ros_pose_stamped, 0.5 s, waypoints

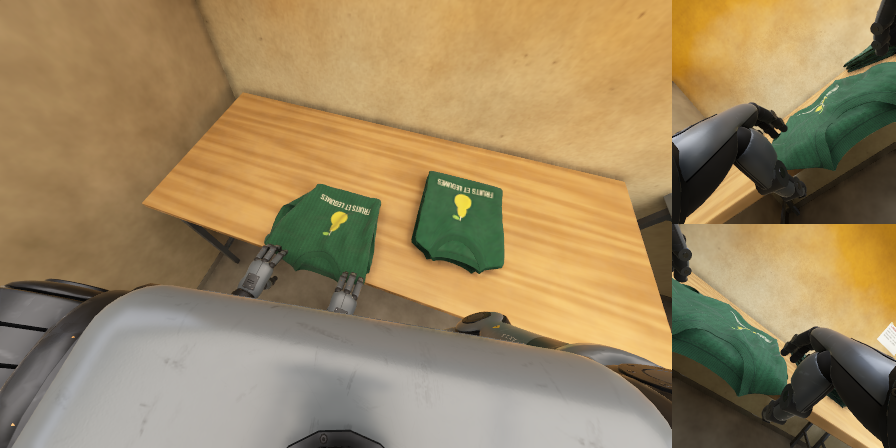R 254 7 49, 59 -13 -80, 78 -17 60, 80, tips 16 -2 123, 28 95 125, 6 95 125, -17 95 121. L 299 225 46, 59 -12 -80, -78 17 -60, 80, tips 17 2 123, 28 -95 125, 6 -96 124, -17 -95 121. Base. Head 9 62. Camera 113 10 732, 46 7 -88, 16 -99 0
right_pose: {position: {x: 0.2539, y: 0.0072, z: 0.0488}, orientation: {x: 0.740, y: 0.594, z: 0.198, w: 0.247}}
right_gripper: {position: 0.0802}
right_thumb: {thumb_x: 0.0165, thumb_y: -0.0017, thumb_z: 0.1235}
right_index: {index_x: 0.0280, index_y: 0.0949, index_z: 0.1248}
right_middle: {middle_x: 0.0056, middle_y: 0.0951, middle_z: 0.1247}
right_ring: {ring_x: -0.0169, ring_y: 0.0953, ring_z: 0.1210}
left_pose: {position: {x: 0.2989, y: 0.2254, z: 0.0461}, orientation: {x: -0.595, y: 0.739, z: -0.244, w: 0.201}}
left_gripper: {position: 0.0802}
left_thumb: {thumb_x: 0.0171, thumb_y: 0.0015, thumb_z: 0.1232}
left_index: {index_x: 0.0280, index_y: -0.0947, index_z: 0.1249}
left_middle: {middle_x: 0.0056, middle_y: -0.0955, middle_z: 0.1244}
left_ring: {ring_x: -0.0169, ring_y: -0.0954, ring_z: 0.1210}
base: {forward: 0.0000, left: 0.0000, turn_left: 0.000}
head: {pan: 0.156, tilt: 1.083}

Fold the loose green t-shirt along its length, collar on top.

right_pose: {position: {x: 0.2537, y: 0.0065, z: 0.0163}, orientation: {x: 0.690, y: 0.557, z: 0.291, w: 0.359}}
right_gripper: {position: 0.0806}
right_thumb: {thumb_x: 0.0169, thumb_y: -0.0019, thumb_z: 0.1235}
right_index: {index_x: 0.0284, index_y: 0.0952, index_z: 0.1250}
right_ring: {ring_x: -0.0168, ring_y: 0.0948, ring_z: 0.1215}
left_pose: {position: {x: 0.2974, y: 0.2254, z: 0.0139}, orientation: {x: -0.556, y: 0.693, z: -0.355, w: 0.291}}
left_thumb: {thumb_x: 0.0172, thumb_y: 0.0016, thumb_z: 0.1232}
left_index: {index_x: 0.0281, index_y: -0.0944, index_z: 0.1247}
left_middle: {middle_x: 0.0056, middle_y: -0.0957, middle_z: 0.1250}
left_ring: {ring_x: -0.0169, ring_y: -0.0955, ring_z: 0.1210}
